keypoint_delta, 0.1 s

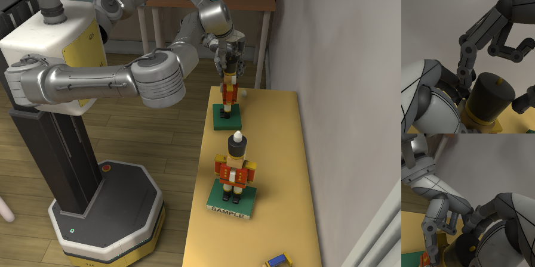R 96 627 1011, 0 100 -1, 63 1 78, 53, tips 13 16 134, 26 86 136, 7 86 136, -11 44 68. L 101 687 1019, 2 55 -84, -100 0 -3, 37, tips 14 -24 134, 26 -77 135, 7 -77 135, -11 -46 60. Base. Camera 899, -1 70 72, 100 1 0

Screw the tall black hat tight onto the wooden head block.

R502500499526500484471499521t500500500i500500500m500499500r500500503 L500500500515500500485500499t498460485i498520495m499518493r500500500 B500500500
